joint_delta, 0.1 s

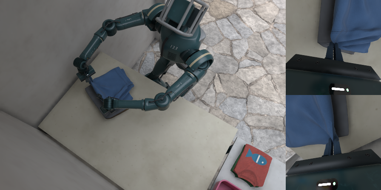R joints 91 19 -97 45 -78 84 -68, 624 -177 104, -2 11 -99, 100 6 -1, 5. L joints 87 14 -91 50 -78 78 -53, 610 67 101, 0 -28 -96, -100 -4 1, 4. Torso joints 355. Base. Camera 650 626 1498, -18 -34 -92, -84 54 -4

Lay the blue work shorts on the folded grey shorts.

R484489497479484462494495 L486487495471483467486496 B500500500
